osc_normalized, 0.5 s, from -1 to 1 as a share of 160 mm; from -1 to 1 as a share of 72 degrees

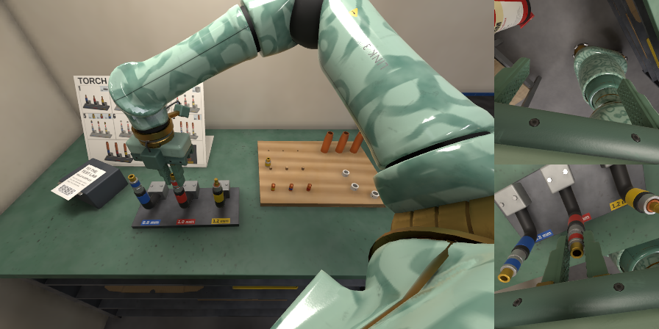R 504 -125 162, -1 -2 -100, -76 -66 2, 18. L 383 290 298, 0 0 -100, 0 -100 0, 110. Base. Head -40 44. Camera 157 -53 512, 55 -46 -69, -64 -77 0

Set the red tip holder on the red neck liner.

[-0.002, -0.004, -0.001, -0.003, -0.008, -0.299, 1.00, 0.001, 0.002, -0.001, 0.000, 0.000, 0.000, -1.00, 0.000, 0.000, 0.000, 0.000, 0.000]
